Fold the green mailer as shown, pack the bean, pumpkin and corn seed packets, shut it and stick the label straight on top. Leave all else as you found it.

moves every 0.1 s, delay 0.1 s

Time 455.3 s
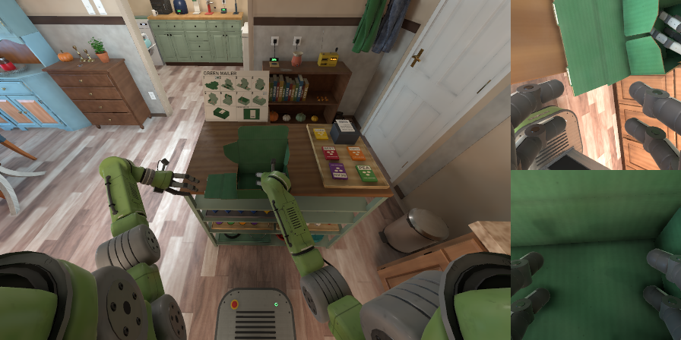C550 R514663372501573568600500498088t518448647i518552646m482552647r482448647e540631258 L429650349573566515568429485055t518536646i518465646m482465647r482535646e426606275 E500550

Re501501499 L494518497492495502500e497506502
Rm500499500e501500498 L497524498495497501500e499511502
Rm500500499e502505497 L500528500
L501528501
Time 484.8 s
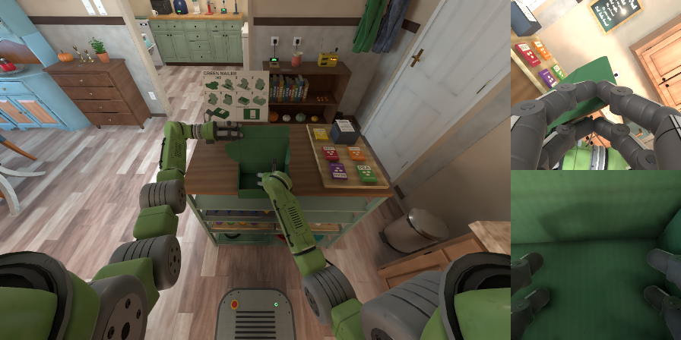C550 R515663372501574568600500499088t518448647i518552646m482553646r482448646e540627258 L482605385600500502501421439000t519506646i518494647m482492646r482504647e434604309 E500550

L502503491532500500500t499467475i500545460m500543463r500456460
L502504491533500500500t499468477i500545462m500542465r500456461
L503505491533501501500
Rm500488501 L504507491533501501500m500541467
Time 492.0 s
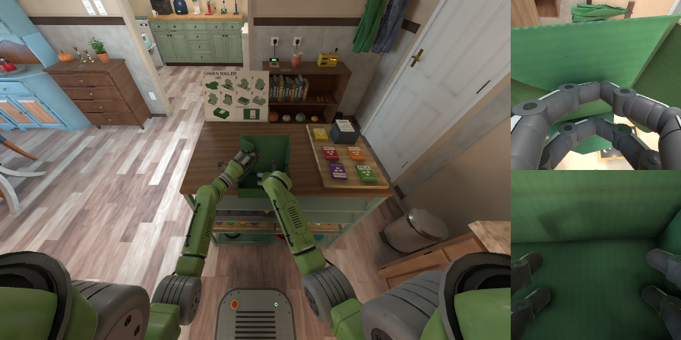C550 R515663372501573568600500498088t518448647i518552646m482551647r482448647e540627258 L495631381562489577493401492000t519507644i518498643m482496644r482505645e448634256 E500550

L504502512
L501501505499498500500
Lt499475483i500535471m500537470r500461468
Rm500497501r500501500 Lt499481488i500528479m500530478r500468476
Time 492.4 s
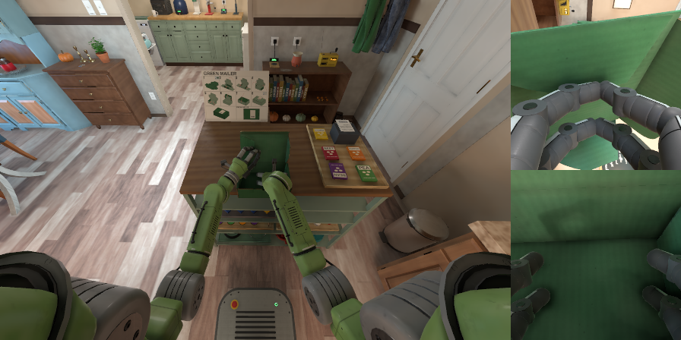C550 R515663372501573568600500498088t518448647i518552646m482551647r482448647e540627258 L496631385557489582494401491000t519507644i518499643m482496644r482505645e449634258 E500550

Lt500487492i500520487m500522486r500476484
L497500493500505500500t500494496i500513492m500515491r500483489
L490500478500512500500t500523508i500479508m500483507r500516506
Rm500498501 L481499468500517500500t500552507i500442509m500445507r500557507
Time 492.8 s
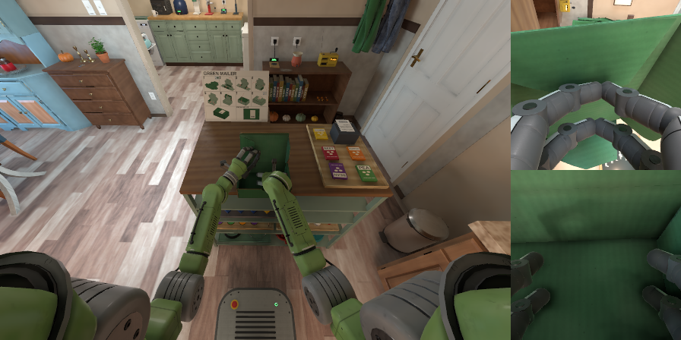C550 R515663372501573568600500498088t518448647i518552646m482551647r482448646e540627258 L495631383560489579493401492000t519510644i518499643m482495644r482505645e449634258 E500550

L475499465500520500500t500563502i500429504m500433503r500569502
L467501470500520500500t500544495i500431490m500443495r500557495
L458502478501519500500t500523494i500457486m500471493
Rm500498501 L456503489502517501500t500508497i500486495m500490496r500509496
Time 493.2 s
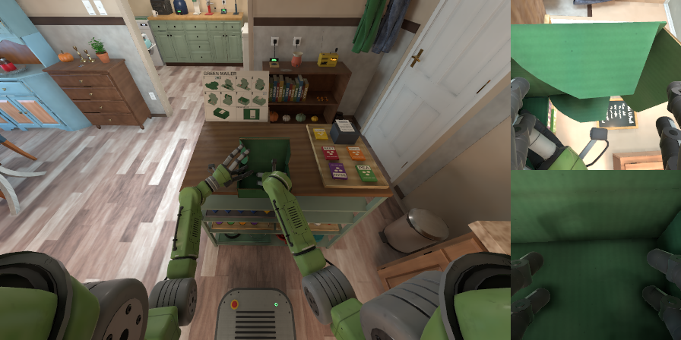C550 R515663372501573568600500498088t518448647i518552646m482551647r482448646e540627258 L485631369578490561492401494126t519572648i518426647m482429649r482571649e446634254 E500550

Rr500500501 L461505498504516503500t500503499i500500499
Rm500501501r500501501 L469507504508515507500t500498500i500499499
Ri500505500 L474506507514515511500i500495497m500497498r500499500
Ri500506499m500505500r500502501 L487509505517517513500i500497497
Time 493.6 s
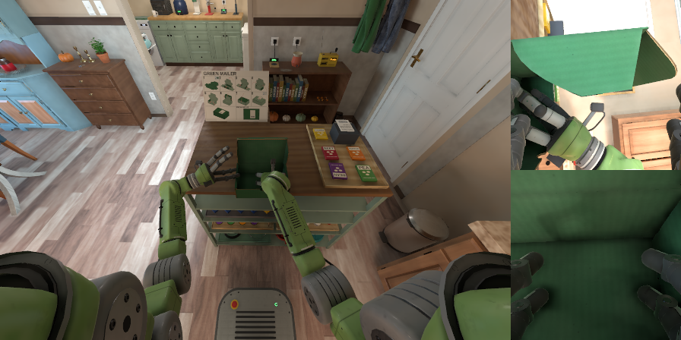C550 R515663372502573568600499498084t518448647i518548647m482547647r482447647e540627258 L471632368590488542493401487126t519576647i518425647m482432649r482576647e440633267 E500550

Ri500506499m500506500 L495509505518518513500t500499500i500500499m500490496
Ri500506499m500506500 L499510505518519513500i500501501m500486495
Ri500506499m500507500 L500507506518519512500t500499500i500501501m500495498
Ri500507499 L500507505519518512500i500502501m500500499
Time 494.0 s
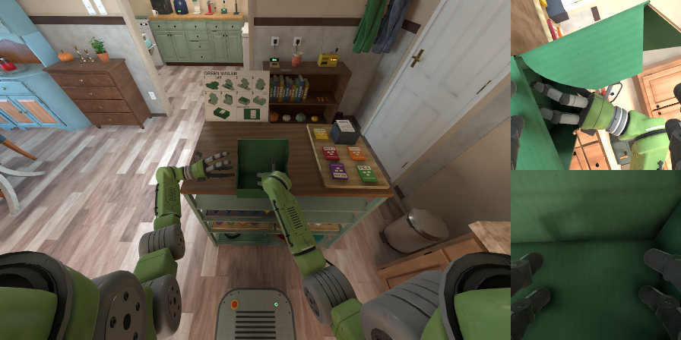C550 R515663372501573568600500499085t518448647i518549647m482548647r482448647e541627258 L469636368599496515502407463126t519574647i518424646m482424646r482574647e433626285 E500550

Rm500508499 L500507504520517512500m500502501
R505513498i500508499m500509499 L501508503520516512500
Rm500509499 L502508503521514511500
Rm500510500 L502508502523512510500m500501500
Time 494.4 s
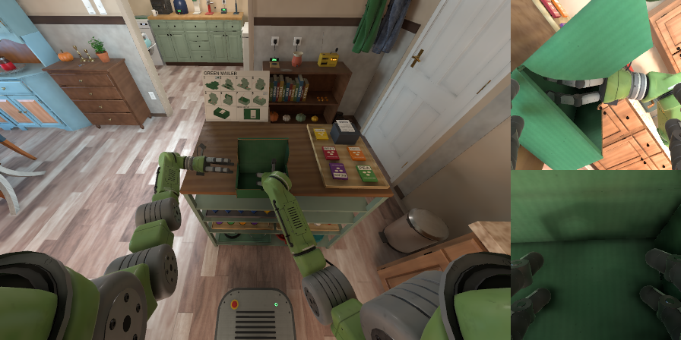C550 R515663372501573568600500499087t518448647i518551647m482549647r482449647e541627257 L469640369599510492503422438126t519574647i518426647m482425647r482574647e429616301 E500550

Ri500507499r500499500 L502508501525510509500
Rm500511499 L502509499526508508500
Ri500508498 L503510498526505506500
Rm500512499r500498500 L503510497527503503500
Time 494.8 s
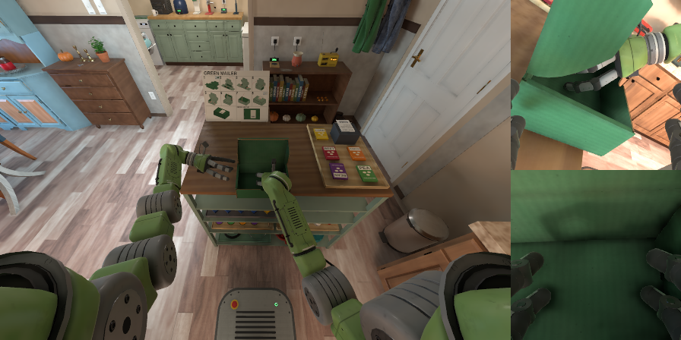C550 R515663371501573568600500499087t518448647i518551647m482549647r482449647e541627257 L469644369596525486500449414126t519574647i518426647m482426647r482574647e430613306 E500550

L503510496528501501500
L503510496528500500500
Rr500496500 L503510496527500500500
L503508497521500500500
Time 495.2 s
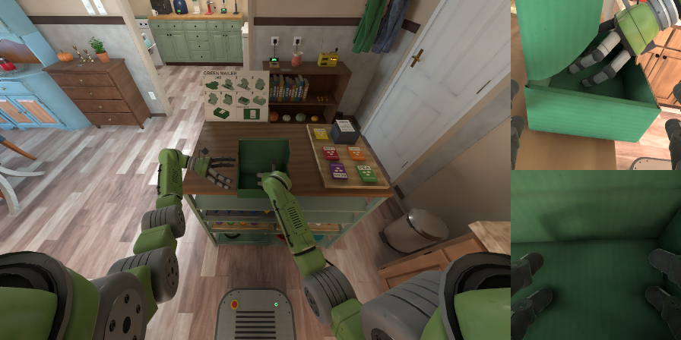C550 R515663372501574568600500499089t518448647i518553646m482554646r482451646e541627257 L469648368595530495500486401126t519574647i518426647m482426646r482574647e431621298 E500550

Ri500505499r500495500 L502505498511500500500
Rm500507500
Rr500494501
Ri500504500m500506500r500493501
Lt500506497i500494497m500494497r500505497
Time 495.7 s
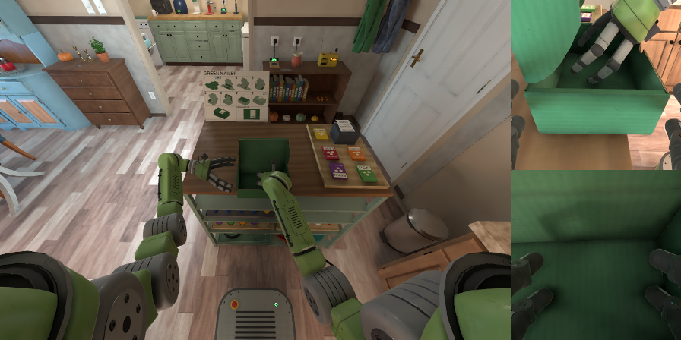C550 R515663372501574568600500499089t518448647i518553646m482554646r482451646e541627258 L469650367595531500500500400126t519574647i518426647m482426646r482574647e432626294 E500550

Rr500492500 Lt500511493i500488493m500489493r500511493
Ri500503500m500506500r500492500 Lt500516489i500484489m500484489r500516489
Rm500505500r500491500 Lt500518487i500481488m500481488r500519488
Lt500517486i500481487m500481487r500519487
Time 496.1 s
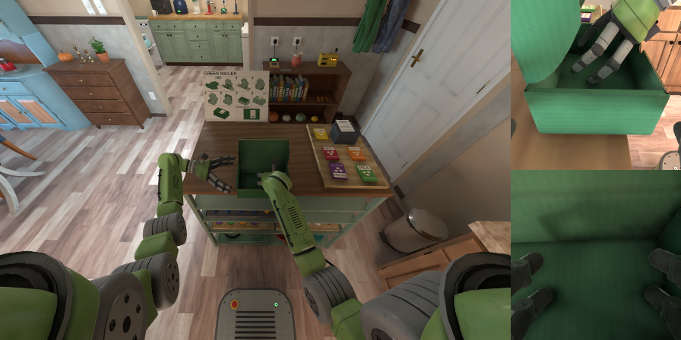C550 R515663372501574568600500499089t518448647i518553647m482553647r482450647e541627258 L469650367595531500500500400126t519584640i518417641m482417641r482583641e432626294 E500550

Rr500490499 Lt500511491
Ri500503499 Lm500493495
Ri500503499m500505500r500490499
Ri500502499r500490499
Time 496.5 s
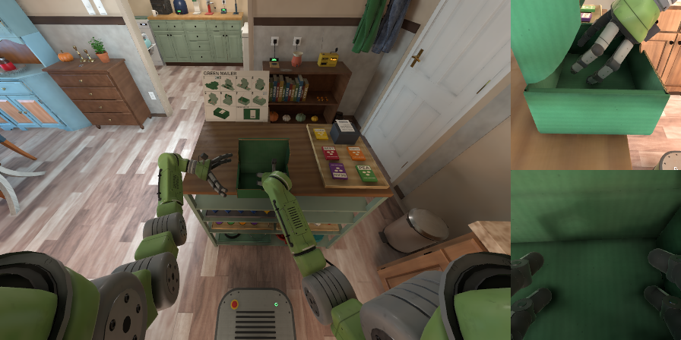C550 R515663372501574568600500498088t518448647i518553647m482553647r482449647e540627258 L469650367595531500500500400126t519601627i518400630m482400630r482601629e432626294 E500550

L507508500
Rr500490499 L518523499500499500500
Rm500504500 L529528498
L536521498
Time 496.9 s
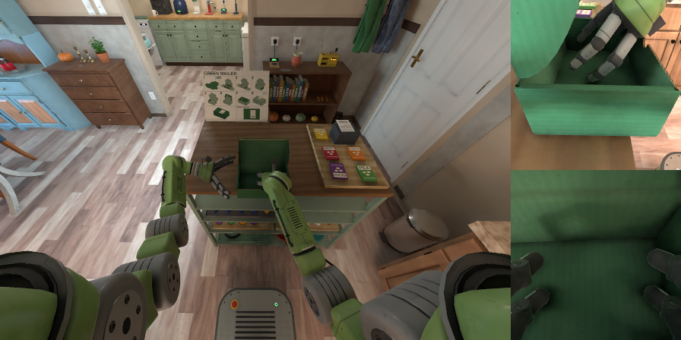C550 R515663372501574568600500498088t518448647i518552647m482553647r482447646e541627258 L473656367595530500500500400126t519601627i518400630m482399629r482601629e433627294 E500550

L531509500
Rr500493500 L518503500
Rm500504499r500494500
hold
